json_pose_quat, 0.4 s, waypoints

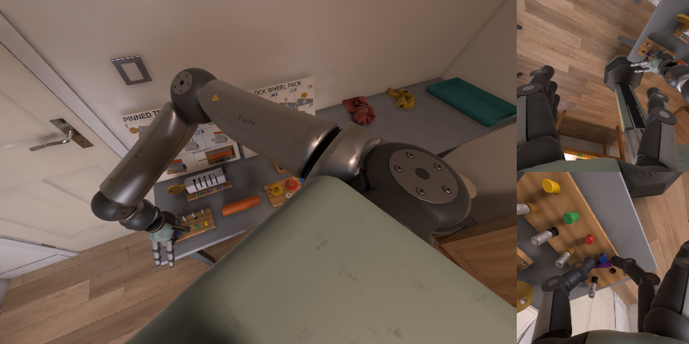R 434 67 42, 4 -5 -100, -69 72 -6, 21, tips 0 -20 145, 23 102 130, 0 19 146, -23 102 130. L 454 323 430, 0 0 -100, 0 -100 0, 126, tips 0 76 145, 23 -74 147, 0 -74 147, -23 -74 147. Base. Head -41 56. Camera 108 -45 691, 42 -37 -83, -66 -75 0
{"right": {"position": [0.434, 0.067, 0.042], "rotation": [0.011, -0.370, 0.929, -0.029], "gripper": 0.021, "thumb": [0.000, -0.020, 0.145], "index": [0.023, 0.102, 0.130], "middle": [0.000, 0.019, 0.146], "ring": [-0.023, 0.102, 0.130]}, "left": {"position": [0.454, 0.323, 0.430], "rotation": [0.000, 1.000, 0.000, -0.001], "gripper": 0.126, "thumb": [0.000, 0.076, 0.145], "index": [0.023, -0.074, 0.147], "middle": [0.000, -0.074, 0.147], "ring": [-0.023, -0.074, 0.147]}, "base": [0.000, 0.000, 0.000], "head": [-0.722, 0.972]}

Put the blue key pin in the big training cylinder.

{"right": {"position": [0.434, 0.067, 0.034], "rotation": [0.012, -0.370, 0.929, -0.029], "gripper": 0.008, "thumb": [0.000, -0.012, 0.145], "index": [0.023, 0.103, 0.129], "middle": [0.000, 0.012, 0.146], "ring": [-0.023, 0.103, 0.129]}, "left": {"position": [0.454, 0.322, 0.431], "rotation": [-0.001, 1.000, 0.000, -0.001]}}
